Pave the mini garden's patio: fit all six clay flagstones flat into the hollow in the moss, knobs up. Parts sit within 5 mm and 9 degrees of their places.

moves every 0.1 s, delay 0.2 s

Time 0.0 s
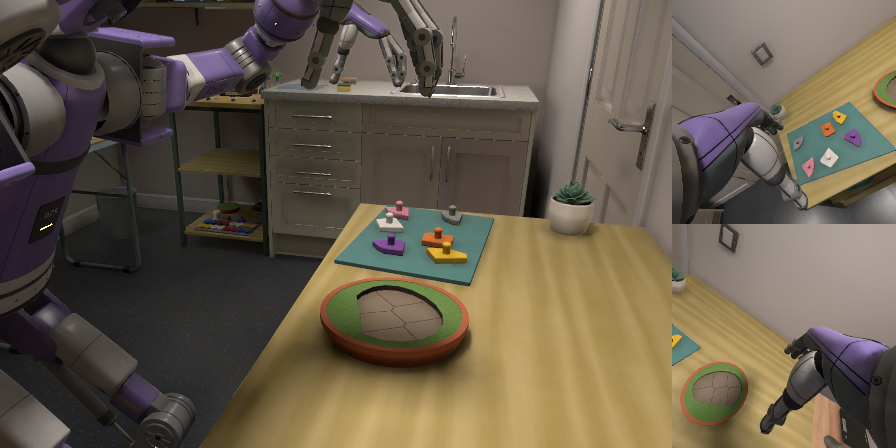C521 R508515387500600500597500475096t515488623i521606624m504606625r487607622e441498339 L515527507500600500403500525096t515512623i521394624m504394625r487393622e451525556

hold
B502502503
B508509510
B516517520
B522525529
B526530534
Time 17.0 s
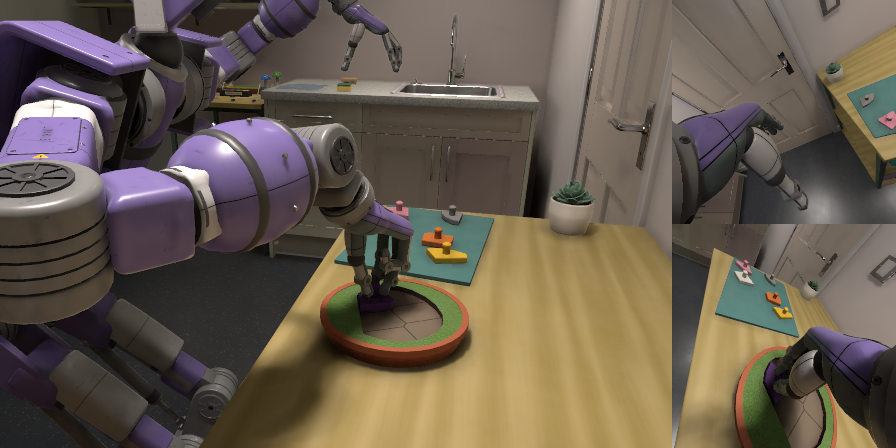C521 R514584413502600501577498564006t515535625i524556626m506556626r490540563e448538338 L521527578500600500400500508096t515512623i521394624m504394625r487393622e439523586

hold
R500501500t501502499i500499499m500499499
Rt500499500i500499500m500499500
R500500500i500501500m500501500
R500499500t500498500i500502500m500502500
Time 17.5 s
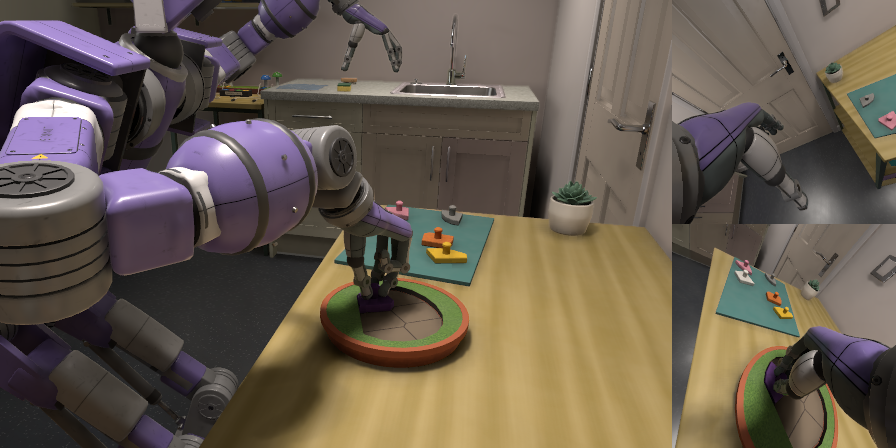C521 R514585413502600501577498564006t515535625i524556626m506556626r490540563e448538338 L521527578500600500400500508096t515512623i521394624m504394625r487393622e439523586

R500498500t500498500i500503500m500503500
R500497500t500497500i500504500m500504500
R500493500t500493500i500508500m500509500r500500501
R500489501500499500500t500492500i500510500m500510500r500500502
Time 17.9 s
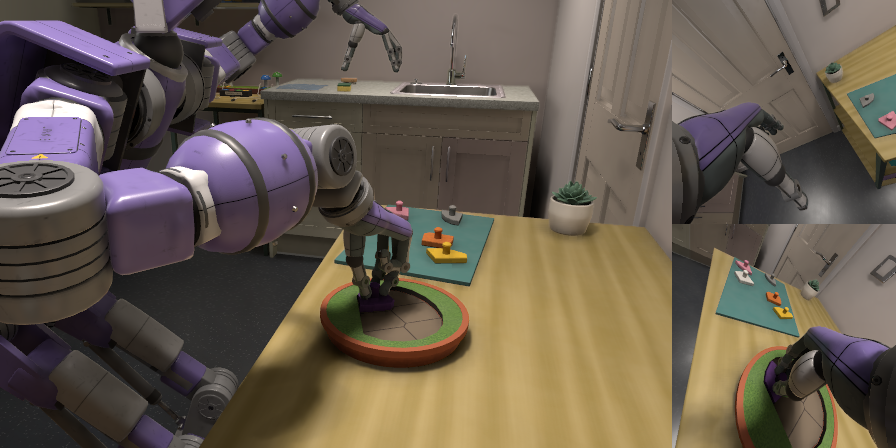C521 R514584413502600501577498564011t515533625i524559626m506558626r490540563e448538338 L521527578500600500400500508096t515512623i521394624m504394625r487393622e439523586

R503481504500498500500i500507500
R508477509500495500500r500500502
R515482520500489500500e529496511
R523489531500484501500e542501519
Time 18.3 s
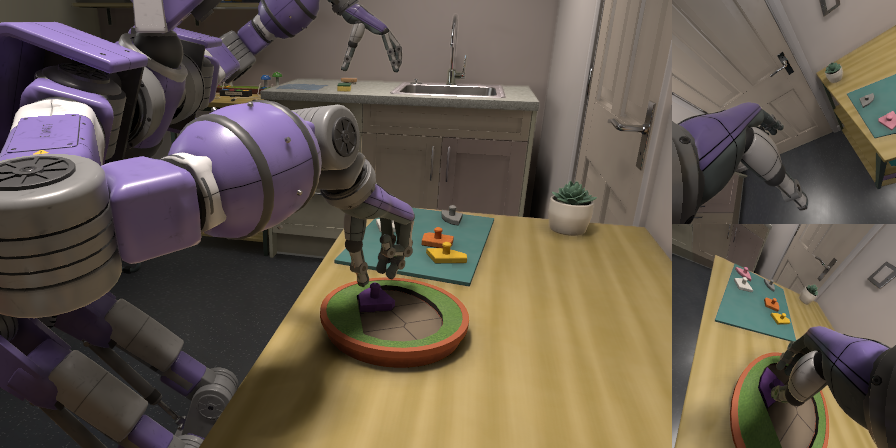C521 R514578414502600501575498566028t515525625i524568626m506568626r490540565e449537338 L521527578500600500400500508096t515512623i521394624m504394625r487393622e439523586

R530496539499479501500m500500499e551505528
R535500545499476500500
R536504547500475500500
R535506547500475500500
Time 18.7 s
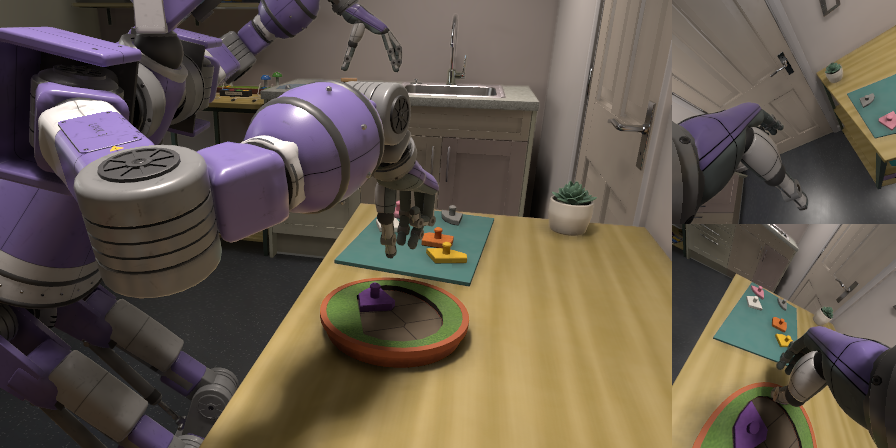C521 R525574428501600500555499583029t515525625i524568626m506569626r490540566e466537346 L521527578500600500400500508096t515512623i521394624m504394625r487393622e439523586

R534509546500475500500
R532511542500477499500
R526512534500482499500
R518511524500487499500
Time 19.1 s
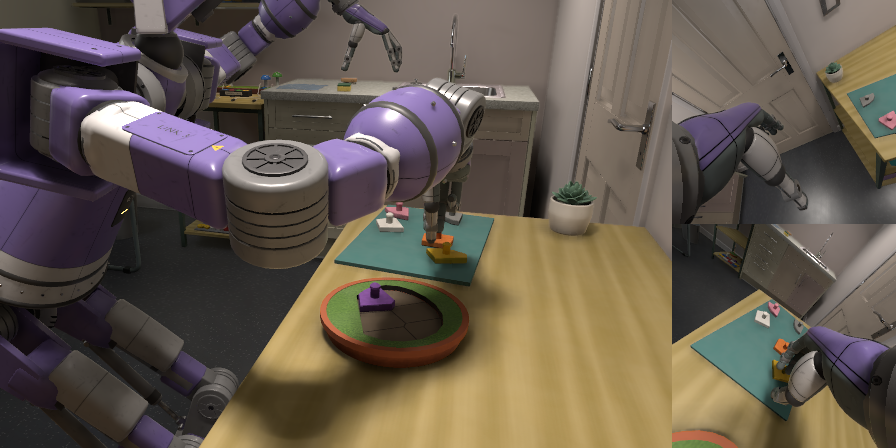C521 R540577448499600500521500598029t515524625i524568626m506569625r490540566e487541367 L521527578500600500400500508096t515512623i521394624m504394625r487393622e439523586

R510508512500493499500
R504505504
hold
R500500500
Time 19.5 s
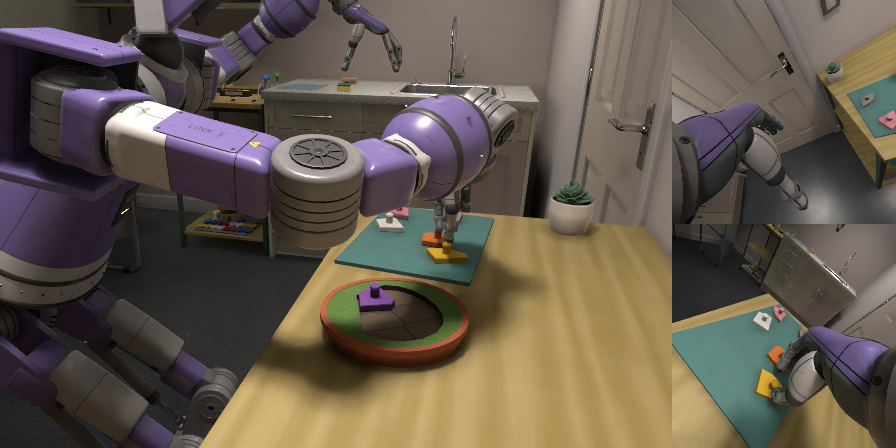C521 R547581457500600500504500600029t515524625i524568626m506569625r490540566e495543383 L521527578500600500400500508096t515512623i521394624m504394625r487393622e439523586

R500500500500500500500
hold
R500501500t500504500i500496500m500498500
R500505500t500506500i500494500m500495500
R501509500t500506500i500494500
R501512500t500506500i500494500m500495500e499502500
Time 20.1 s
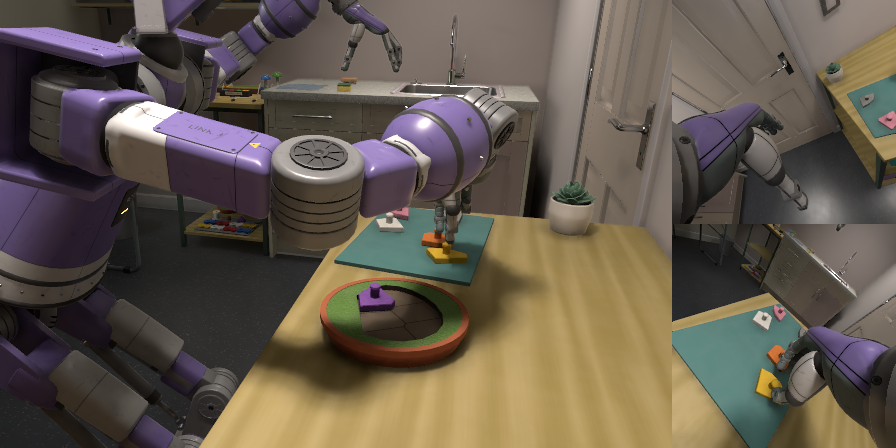C521 R547581457500600500504500600028t515525625i524568626m506569625r490540566e495543384 L521527578500600500400500508096t515512623i521394624m504394625r487393622e439523586

R500512500t500505500i500494500m500495500
R500509499t500505500i500494500m500495500
R500506499t500505499i500493499m500495500
R500503500t500500499i500493499m500495500
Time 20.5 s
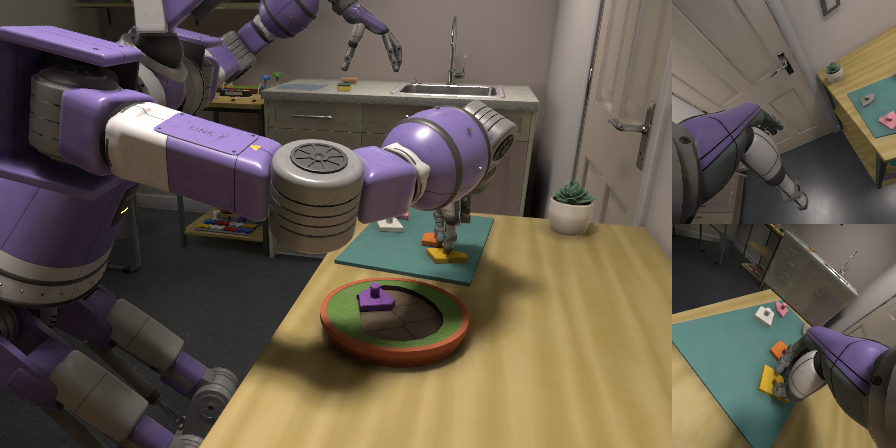C521 R547586457500600500504500600014t515532625i524560626m506562625r490540566e495544384 L521527578500600500400500508096t515512623i521394624m504394625r487393622e439523586

Ri499499499m500495500
Rm500495500
Ri499499500m500499500
Rt500504499i499496499m500500499r500500499
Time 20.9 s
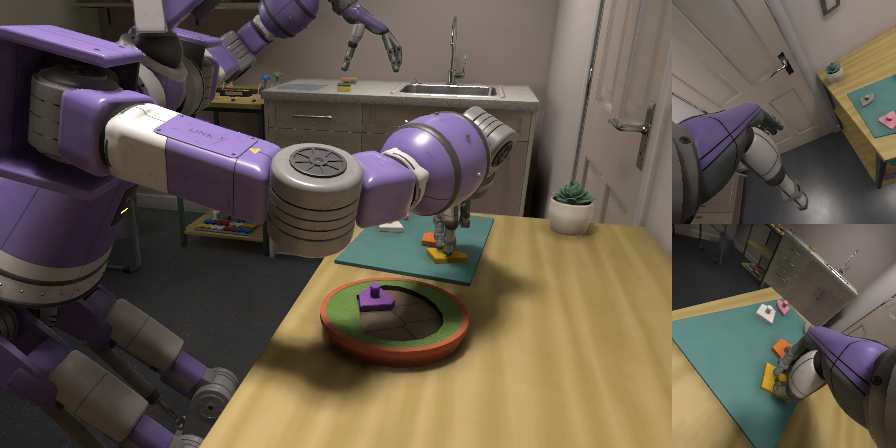C521 R547587457500600500504500600008t515533624i525555626m506557625r490540566e495545384 L521527578500600500400500508096t515512623i521394624m504394625r487393622e439523586

Rr500500498
R500499500i500497499
R500495500i500498500r500500498
R500488500t501503500
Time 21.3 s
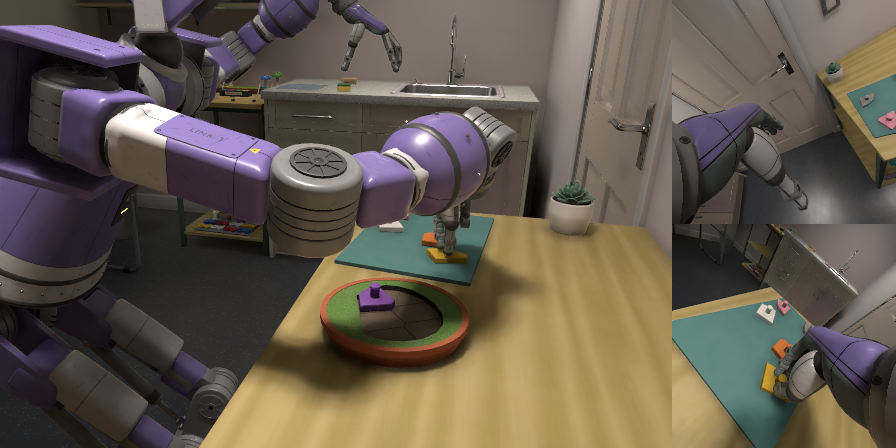C521 R547588457500600500504500600007t515533624i524554625m506556625r490540565e495545384 L521527578500600500400500508096t515512623i521394624m504394625r487393622e439523586

R500476499500501500500
R499468497500504500500
R496469492500511500500
R494475486500518500500
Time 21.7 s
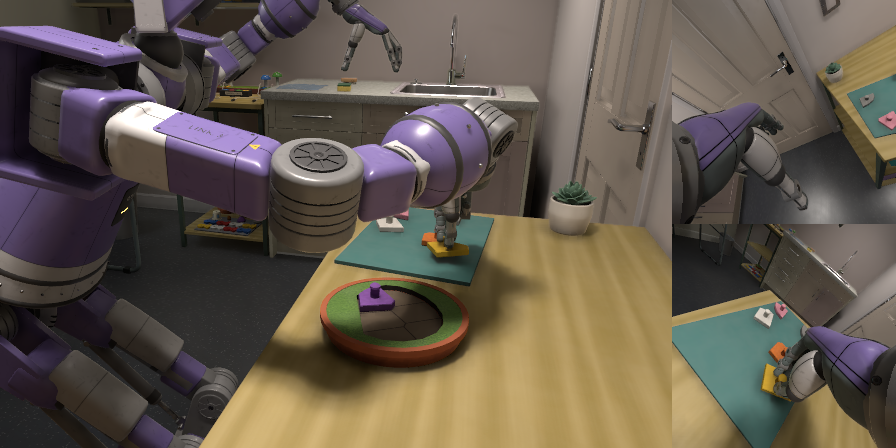C521 R547582457500600500505500600007t515533624i524555626m506557625r490540563e495543383 L521527578500600500400500508096t515512623i521394624m504394625r487393622e439523586

R492485481500524500500e485489468
R490494477500529500500e482490466
R488500476500532501500
R488500475501533501500
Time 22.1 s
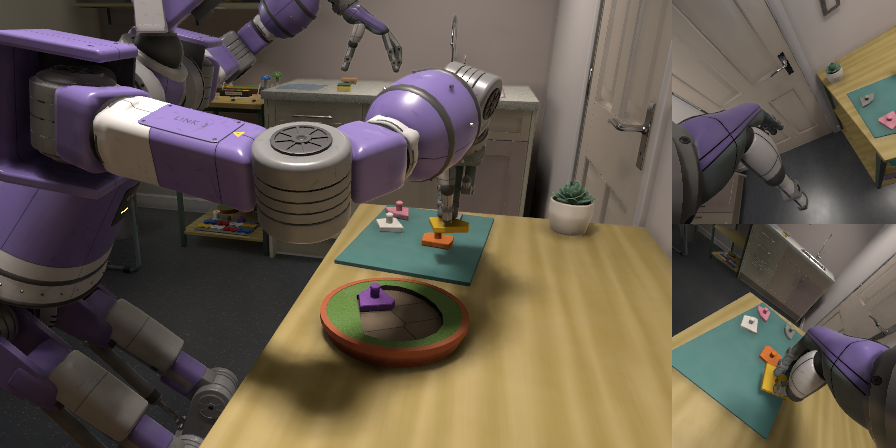C521 R545572451501600500529500596007t515533625i524555626m506557625r490540563e492537374 L521527578500600500400500508096t515512623i521394624m504394625r487393622e439523586

R489500475501533500500
R489500475500533500500
R489500476500533501500
R489500476500533501500
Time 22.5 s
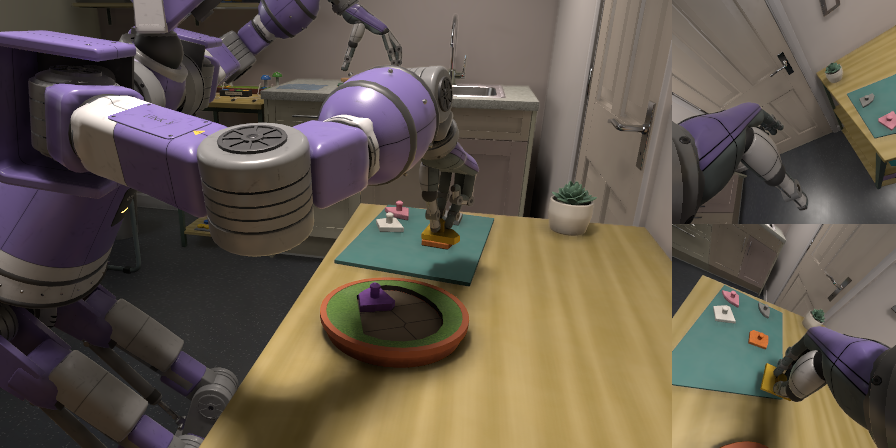C521 R540572440500600500570500571007t515533625i524555626m506557625r490540563e483535361 L521527578500600500400500508096t515512623i521394624m504394625r487393622e439523586

R489500475500533501500e492495492
R489500475500533500500e494494494
R489500475500533500500
R489499475499533500500
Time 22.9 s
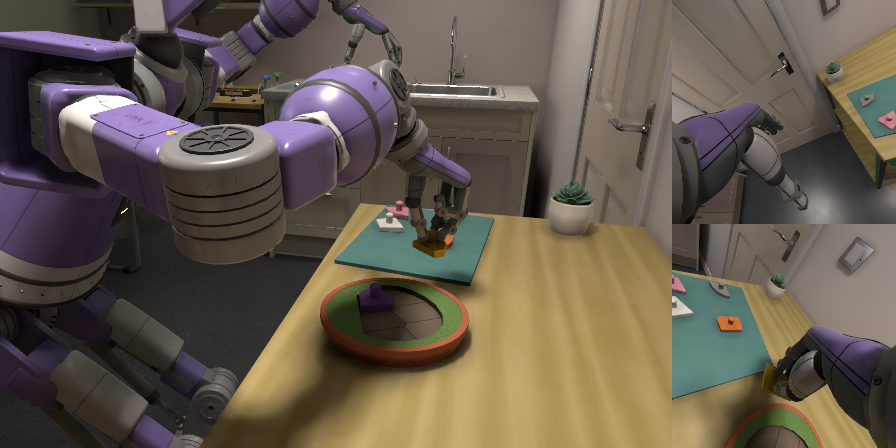C521 R535572430500600500596500529007t515533625i524555626m506557625r490540563e477534355 L521527578500600500400500508096t515512623i521394624m504394625r487393622e439523586

R489500475499533501500
R489500476500533501500
R488500476500533501500e503498503
R488500476500533501500e503492502
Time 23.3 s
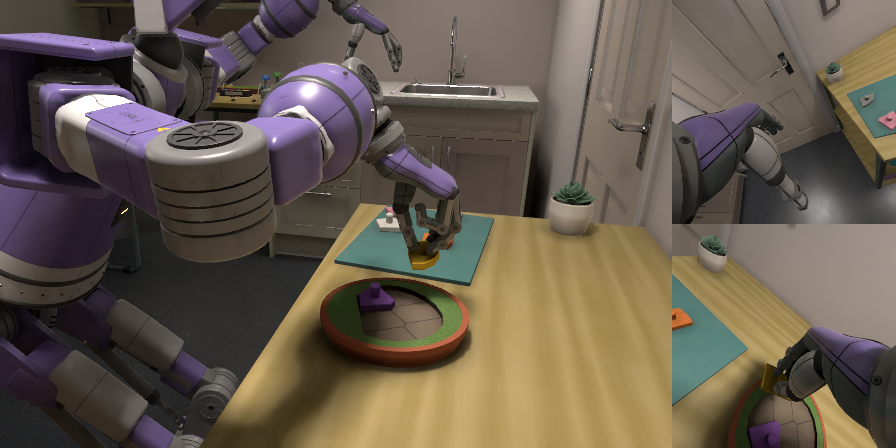C521 R530571418500600500598500480007t515533625i524555626m506557625r490540563e476533354 L521527578500600500400500508096t515512623i521394624m504394625r487393622e439523586

R489500476499533501500e503483501
R489501475499533501500e502477502
R489501475499534500500e501477501
R489503475500533500500e500479502
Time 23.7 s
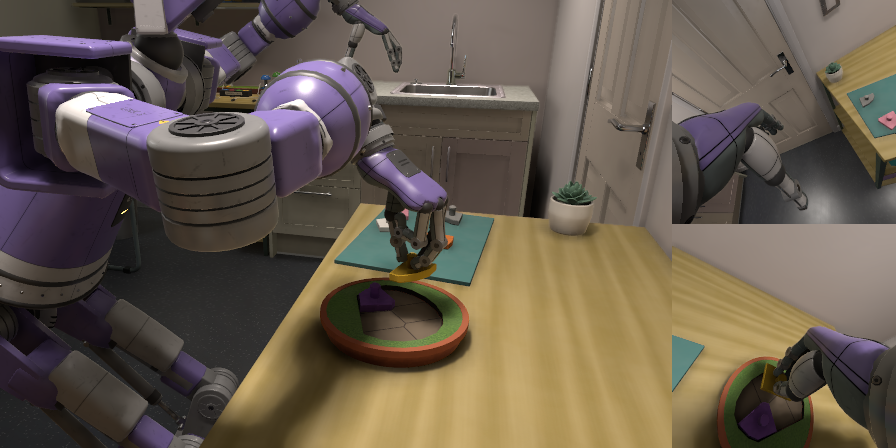C521 R525572408500600500577500436007t515533625i524555626m506557625r490540563e477530354 L521527578500600500400500508096t515512623i521394624m504394625r487393622e439523586

R489505477500531501500e499479501
R491505480500527501500e499483500
R493505485500520500500e498488501
R496505491500513500500e499490501
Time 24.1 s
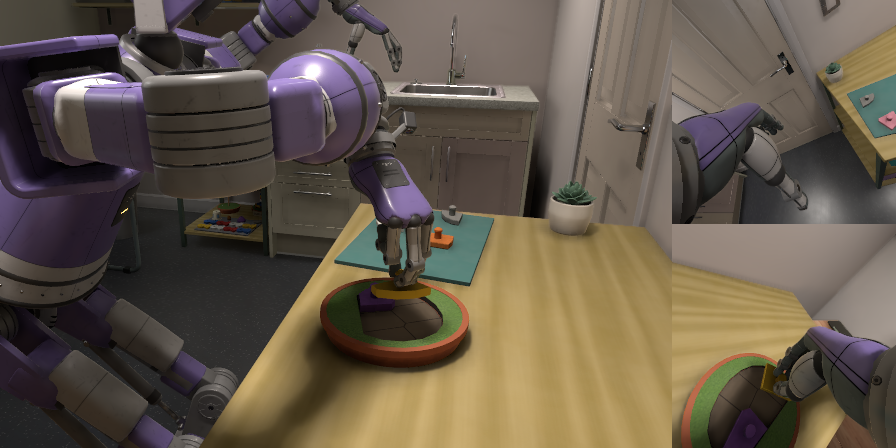C521 R520573397500600500538500408007t515533625i524555626m506557625r490540563e476521354 L521527578500600500400500508096t515512623i521394624m504394625r487393622e439523586

R498503496e500492502
R500502499e501494503
R500501500500500500500
R500500500
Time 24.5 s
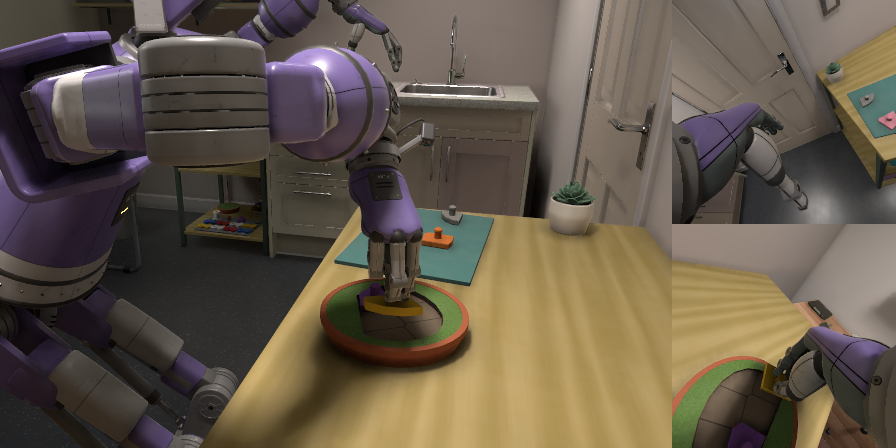C521 R518575393500600500518500402007t515533625i524555626m506557625r490540563e475516354 L521527578500600500400500508096t515512623i521394624m504394625r487393622e439523586

hold
hold
R500504500502501499500
R500508499503502499500e496498496
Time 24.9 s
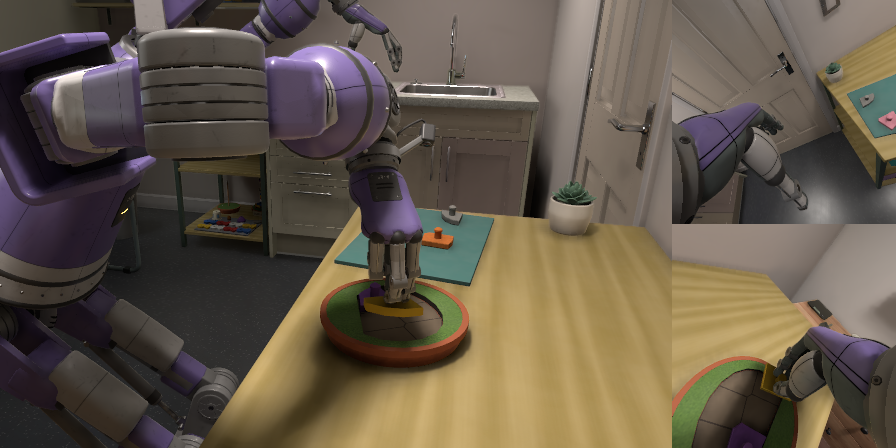C521 R518575392500600500518500402007t515533625i524555626m506557625r490540563e475515355 L521527578500600500400500508096t515512623i521394624m504394625r487393622e439523586

R500510499504502499500e496496497
R500510500504501498500e496498497
R500510500
R500509499
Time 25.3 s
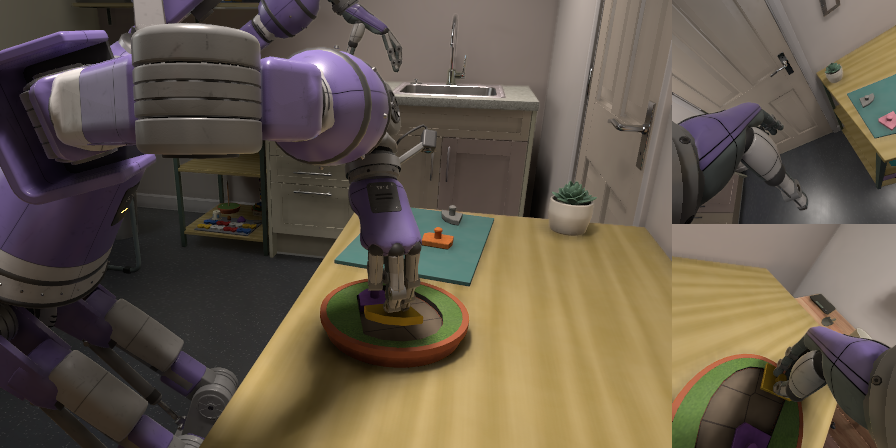C521 R518578392502600505516504401007t515533625i524555626m506557625r490540563e474515354 L521527578500600500400500508096t515512623i521394624m504394625r487393622e439523586

R500508499
R500507500
R499505500
R499505499
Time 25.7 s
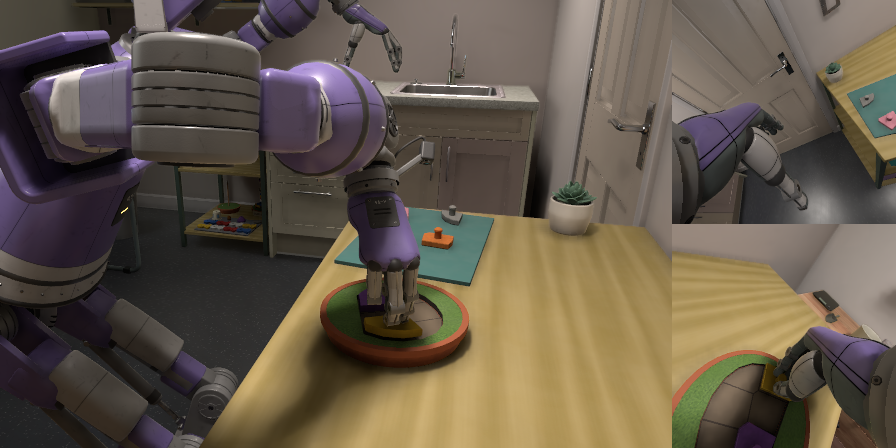C521 R518582392503600506516505401007t515533625i524555626m506557625r490540563e474516353 L521527578500600500400500508096t515512623i521394624m504394625r487393622e439523586

R499504498
R500503499
hold
hold
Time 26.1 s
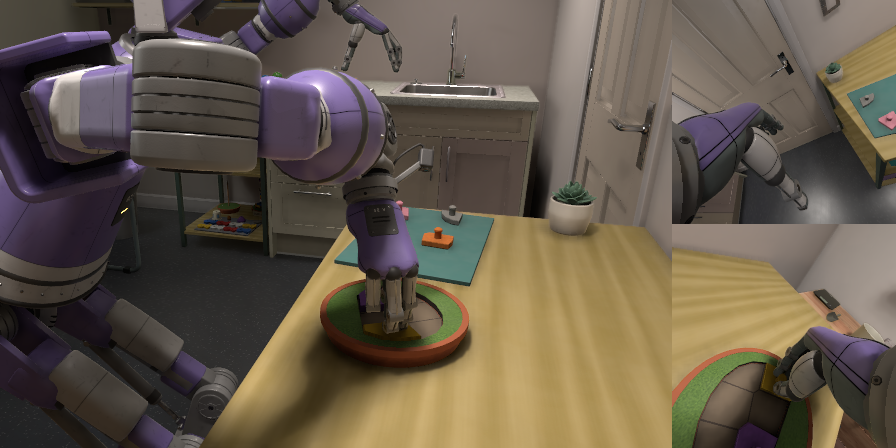C521 R518584392503600506516505401007t515533625i524555626m506557625r490540563e474517353 L521527578500600500400500508096t515512623i521394624m504394625r487393622e439523586

hold
R500501500t500502499i500499499
Rt500501500i500499500m500499500
Rt500499500i500501500m500501500
R499499500t500498500i500502500m500502500
R500498500t500497500i500503500m500503500
R500497500t500497500i500504500m500504500
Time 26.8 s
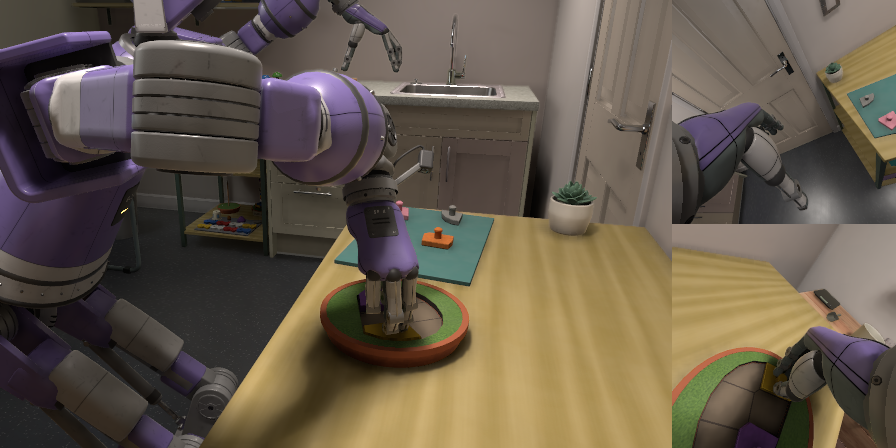C521 R518585392503600506516505401008t515532625i524555626m506557625r490540563e474518353 L521527578500600500400500508096t515512623i521394624m504394625r487393622e439523586

R500493500t500492500i499512500m500509500r500500501
R500488501i499512500m500509500r500500502
R502482505500498500500t501496500i500509500
R504478511500494500500r500500502
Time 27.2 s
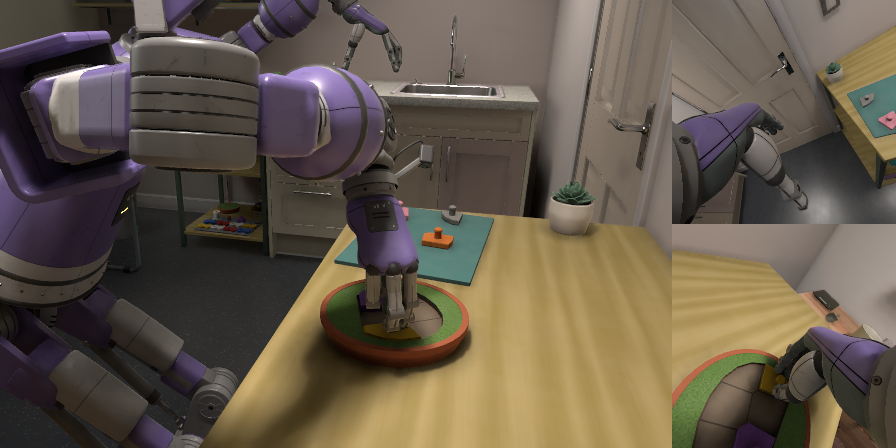C521 R518582392503600506516505401021t514527625i524563626m506564625r490540563e474517353 L521527578500600500400500508096t515512623i521394624m504394625r487393622e439523586

R509482523500487499500e509486512
R513490536499481499500
R517496547498475499500
R520499553499472499500
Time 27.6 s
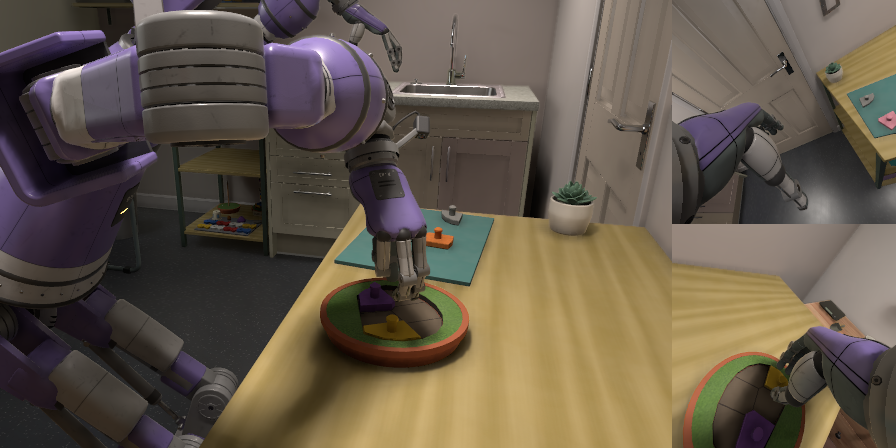C521 R521575399503600506529505404029t515525625i524569626m506568625r490540566e475513355 L521527578500600500400500508096t515512623i521394624m504394625r487393622e439523586

R521500556499470499500e524494533
R521500556499469499500e521494532
R520500556499470499500e519498531
R520501556499470499500e517500530
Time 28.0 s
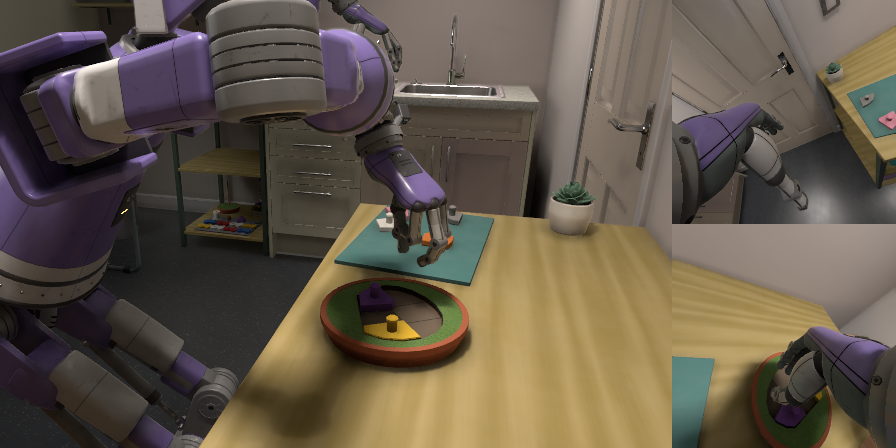C521 R529574422502600504566502425029t515525625i524569626m506568625r490540566e486510368 L521527578500600500400500508096t515512623i521394624m504394625r487393622e439523586

R521501557499469498500e515501530
R521500557500469499500e513503528
R521499556500470499500e512504529
R521500555500470499500e511505530
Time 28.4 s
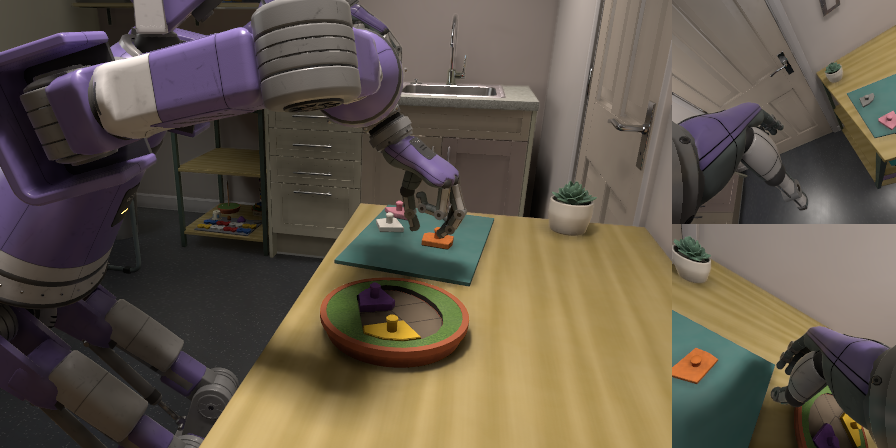C521 R538574446501600502592500461029t515525625i524569626m506568625r490540566e494509382 L521527578500600500400500508096t515512623i521394624m504394625r487393622e439523586

R522501556500470499500e510507531
R521501555500470499500e509510531
R521503555500470499500e509513533
R521506555500470500500e507516537
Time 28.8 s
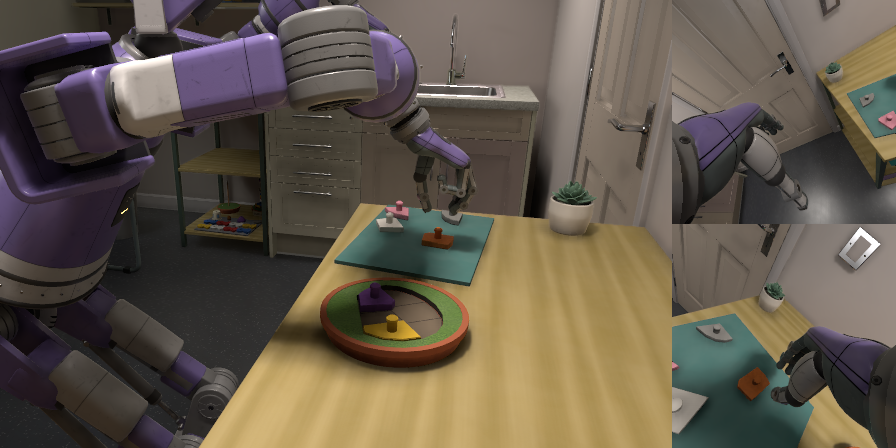C521 R546574471500600501600500505029t515525625i524569626m506568625r490540566e498511395 L521527578500600500400500508096t515512623i521394624m504394625r487393622e439523586

R521510554500471500500e506522542
R520511549500474499500e503533539
R516511539501479499500e501535535
R511512527501485500500e498527527
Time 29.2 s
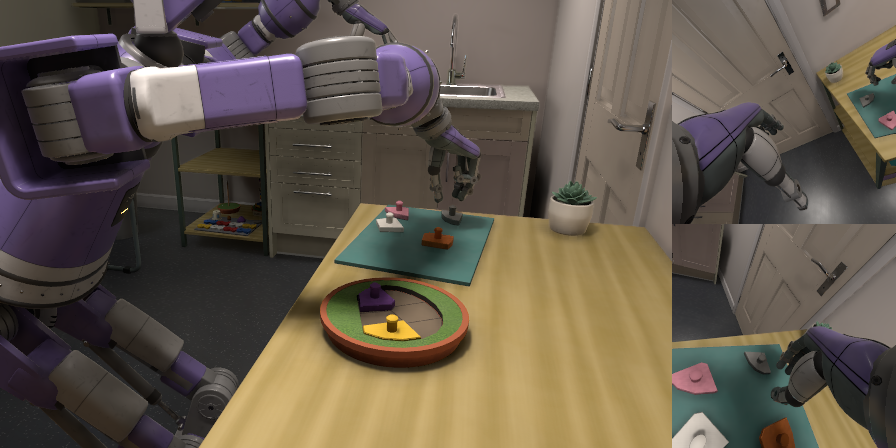C521 R555577494499600500588501547029t515525625i524569626m506568625r490540566e502518412 L521527578500600500400500508096t515512623i521394624m504394625r487393622e439523586

R507508514500492499500e497515515
R503505505500497499500
hold
R500501500
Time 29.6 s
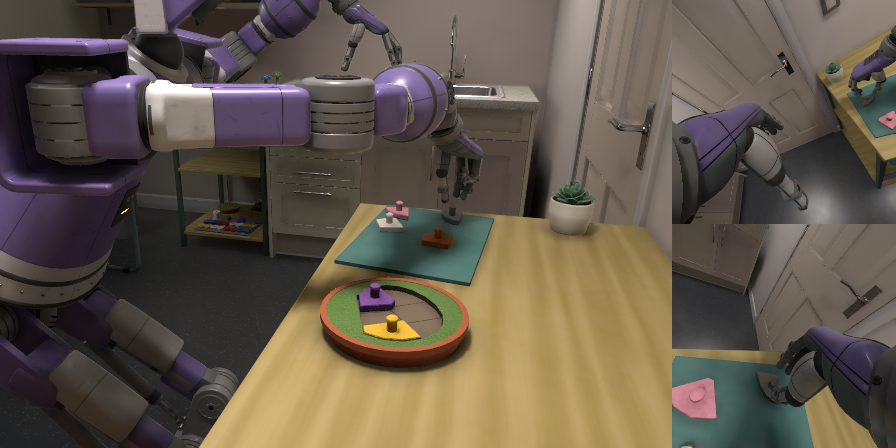C521 R559581505500600500577500563029t515525625i524569626m506568625r490540566e501530425 L521527578500600500400500508096t515512623i521394624m504394625r487393622e439523586

hold
hold
R501505500t500504500i500495499m500497500
R501510500t500506500i500493499m500495500
R500513500t500506500
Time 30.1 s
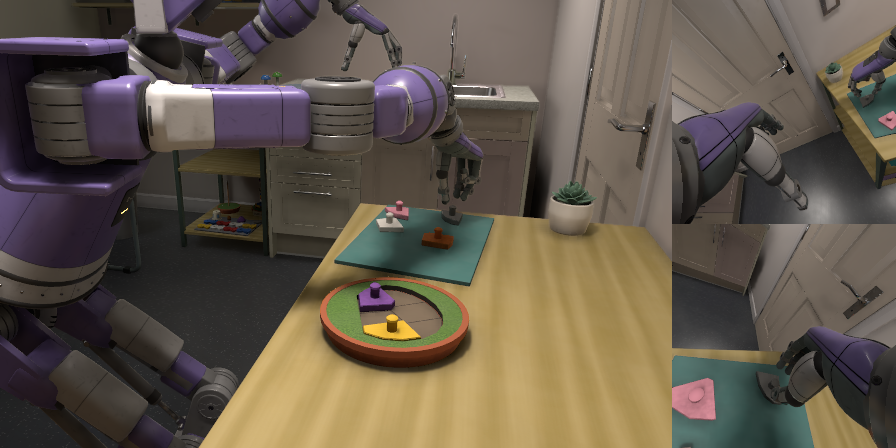C521 R559581505500600500577500564029t515525625i524569626m506568625r490540566e501530425 L521527578500600500400500508096t515512623i521394624m504394625r487393622e439523586

R500512500t500505500i499495500m500495500
R500509500t500504500i499496500m500495500
R500506500t500505500i500496500m500495500
Rt499505500i500496500m500495500
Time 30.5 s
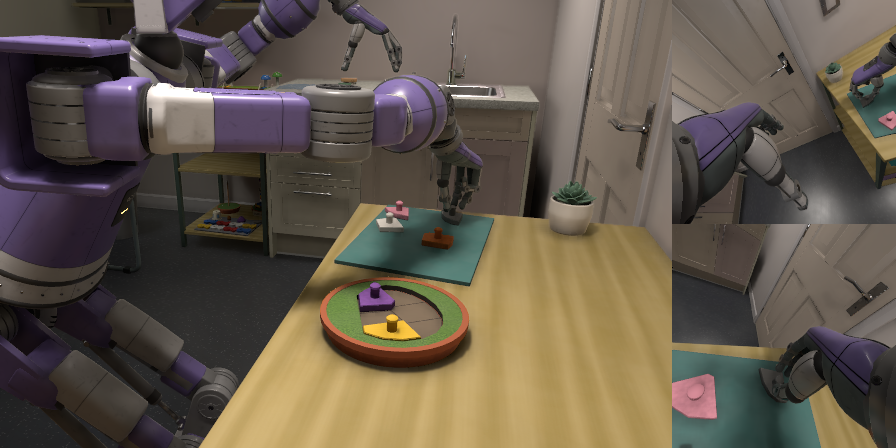C521 R559586505500600500577500563017t515531625i524562625m506563625r490540566e501533425 L521527578500600500400500508096t515512623i521394624m504394625r487393622e439523586

Rt499505500i500496500m500495500
Rt500505500i500496500m500495500
Rt500502499i500499500m500499500
Rt501504498m500499499r500500499
